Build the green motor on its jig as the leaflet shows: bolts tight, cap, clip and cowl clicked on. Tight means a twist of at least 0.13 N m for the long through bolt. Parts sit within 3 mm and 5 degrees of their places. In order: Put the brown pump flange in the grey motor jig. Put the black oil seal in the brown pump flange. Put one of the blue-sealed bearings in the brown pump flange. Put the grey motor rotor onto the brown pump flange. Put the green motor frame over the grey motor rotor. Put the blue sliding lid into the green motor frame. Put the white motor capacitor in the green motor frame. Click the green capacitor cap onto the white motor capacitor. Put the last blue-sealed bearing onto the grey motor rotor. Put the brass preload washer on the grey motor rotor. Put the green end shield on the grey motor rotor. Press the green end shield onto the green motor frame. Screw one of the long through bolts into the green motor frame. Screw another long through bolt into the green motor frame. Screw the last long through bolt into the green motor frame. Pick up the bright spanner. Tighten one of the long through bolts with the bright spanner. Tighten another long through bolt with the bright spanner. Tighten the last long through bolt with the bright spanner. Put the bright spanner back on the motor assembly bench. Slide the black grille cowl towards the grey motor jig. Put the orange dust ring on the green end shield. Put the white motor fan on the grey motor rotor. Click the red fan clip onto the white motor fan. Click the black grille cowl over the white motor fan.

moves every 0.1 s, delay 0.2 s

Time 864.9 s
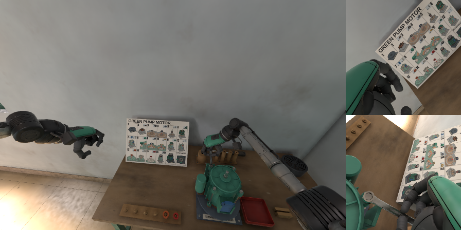C533 R546635359507600495403508524001t518534607i519555608m506545563r490543556l478542551e579580278 L421595333500600500469500405015t517474606i518432608m506456574r490460566l479461559e372522240

hold
R500500500498502499500
hold
R500500500500500500500
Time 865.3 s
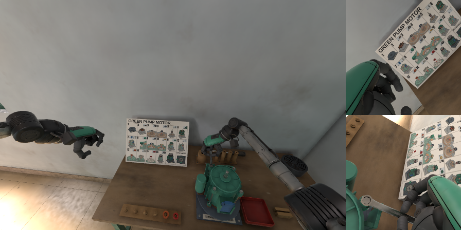C533 R547636359508599488406511532001t517534607i519555608m506545563r490543556l478542551e578580279 L421595333500600500469500405015t517474606i518432608m506456574r490460566l479461559e372522240

hold
hold
hold
R499499499505497498500
R499499499508495497500
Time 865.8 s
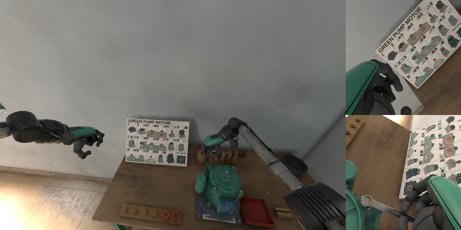C533 R547636359508599487406512532001t517534607i519555608m506545563r490543556l478542551e578580279 L421595333500600500469500405015t517474606i518432608m506456574r490460566l479461559e372522240

R500500499507496497500
R500500499
hold
hold
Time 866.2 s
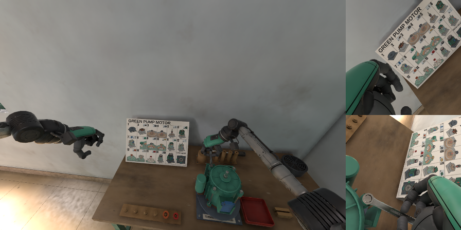C533 R547636359511599496405512528001t517534607i519555608m506545563r490543556l478542551e580581277 L421595333500600500469500405015t517474606i518432608m506456574r490460566l479461559e372522240

hold
Rt502505497l501500501
hold
Ri500496498
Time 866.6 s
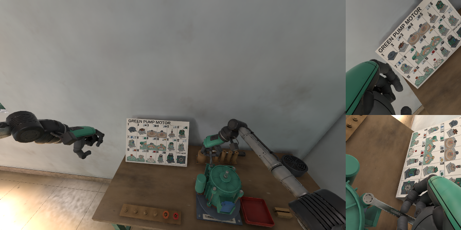C533 R546636359512599496405512528001t517534607i519555608m506545563r490543556l478542551e580582276 L421595333500600500469500405015t517474606i518432608m506456574r490460566l479461559e372522240

Rl501500502
hold
Ri501497498
Rl501500502
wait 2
